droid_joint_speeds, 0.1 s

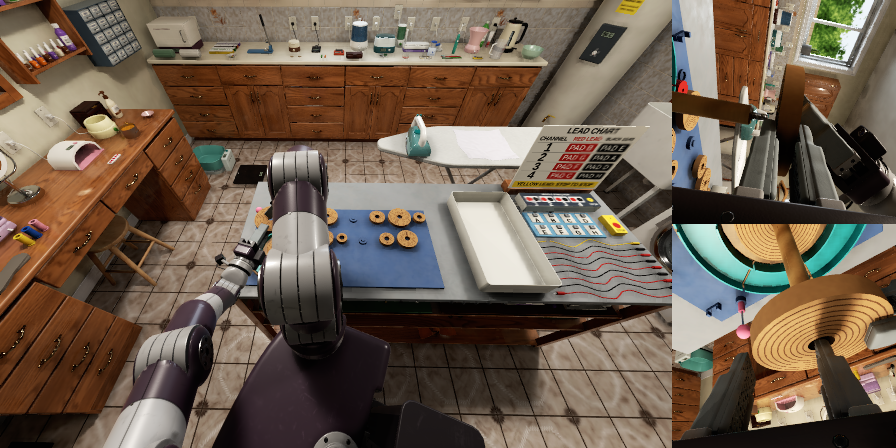R joints 64 -6 72 69 54 44 -102, 353 -500 247, 60 6 -80, 1 100 8, 53. L joints -54 57 46 40 -39 -59 -67, 349 -420 227, 6 -100 0, 1 0 100, 16. Torso joints 801. Base. Head -69 52. Camera -32 -74 850, 22 -57 -79, -93 -36 0

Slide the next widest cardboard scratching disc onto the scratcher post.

[0.00, 0.00, 0.00, 0.00, 0.00, 0.00, 0.00, 0.44, -0.01, 0.19, -0.03, -0.10, 0.04, -0.04, -0.05, 0.86, 0.000, 0.000, 0.000, 0.00, 0.00, 0.00]
